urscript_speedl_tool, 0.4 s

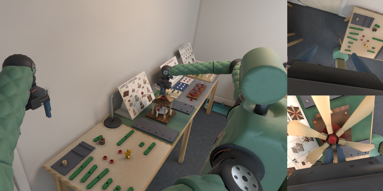R 203 824 1447, -5 100 -1, 85 4 -52, 12. L -366 476 585, 0 100 0, 51 0 86, 110. Base. Camera 1051, 3 50 86, 100 -6 0

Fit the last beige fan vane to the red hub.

speedl(in_tool([-0.002, -0.002, 0.013, -0.01, 0.07, 0.00]), a=5) # right
rq_move(254) # right
speedl(in_tool([0.000, 0.000, 0.000, 0.00, 0.00, 0.00]), a=5) # left
rq_move(0) # left
set_base([0.000, 0.000, 0.000])
